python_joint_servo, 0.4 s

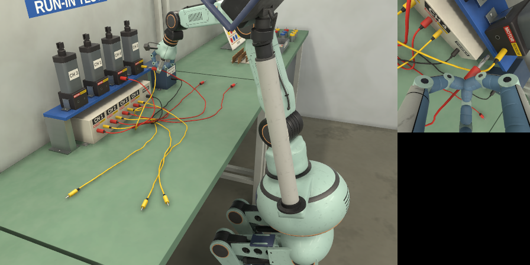R joints 19 -1 91 9 48 49, 552 -150 169, 48 -11 -87, 26 -93 26, 0, tips 0 -6 133, 8 4 127, -5 8 133. Torso joints 30. Base. Camera -189 1077 631, 36 -80 -48, -92 -40 -3
arm.servo_j([0.333, -0.021, 1.581, 0.163, 0.837, 0.859])
arm.gripper.move(0.000)
arm.move_thumb(0.000, -0.006, 0.133)
arm.move_index(0.008, 0.004, 0.127)
arm.move_middle(-0.005, 0.008, 0.133)
torso.move(0.030)
base.move(0.000, 0.000, 0.000)

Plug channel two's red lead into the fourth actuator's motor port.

arm.servo_j([0.314, 0.040, 1.521, 0.162, 0.828, 0.870])
arm.move_thumb(0.000, 0.005, 0.125)
arm.move_index(0.003, 0.002, 0.125)
arm.move_middle(0.009, -0.005, 0.121)
